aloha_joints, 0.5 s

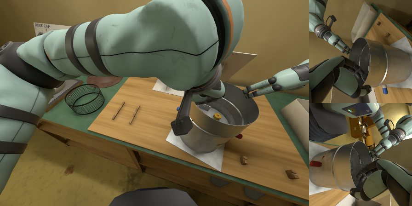R joints 72 124 -46 121 -47 73 71, 385 -313 246, 42 4 -91, -11 99 0, 26, tips 13 20 104, 18 58 105, 4 58 105. L joints 113 27 -54 114 102 -97 51, 368 -131 245, 42 5 -90, -10 99 1, 26, tips 13 -20 104, 17 -59 105, 4 -58 105. Torso joints 182. Base. Head -4 36. Camera 186 -8 447, 66 -5 -75, -6 -100 1
[1.965, 0.469, -0.945, 1.987, 1.786, -1.696, 0.888, 0.33, 0.013, -0.020, 0.104, 0.017, -0.059, 0.105, 0.004, -0.058, 0.105, 1.258, 2.172, -0.795, 2.115, -0.820, 1.277, 1.242, 0.32, 0.013, 0.020, 0.104, 0.018, 0.058, 0.105, 0.004, 0.058, 0.105, 0.182, 0.000, 0.000, 0.000, -0.062, 0.636]

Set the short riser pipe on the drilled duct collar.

[2.104, 0.528, -0.906, 2.109, 1.941, -1.734, 1.060, 0.33, 0.013, -0.020, 0.104, 0.017, -0.059, 0.105, 0.004, -0.058, 0.105, 1.360, 2.324, -0.830, 2.108, -0.761, 1.446, 1.133, 0.32, 0.013, 0.020, 0.104, 0.017, 0.058, 0.105, 0.004, 0.058, 0.105, 0.182, 0.000, 0.000, 0.000, -0.063, 0.636]
